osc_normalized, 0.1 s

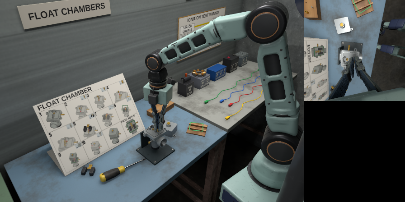R 417 186 147, -1 0 -100, -88 -48 1, 4. Base. Camera -198 622 719, 71 -47 -52, -56 -82 -3

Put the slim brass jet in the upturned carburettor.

[-0.011, 0.000, 0.000, -0.003, -0.002, -0.339, 1.00, 0.000, 0.000, 0.000]
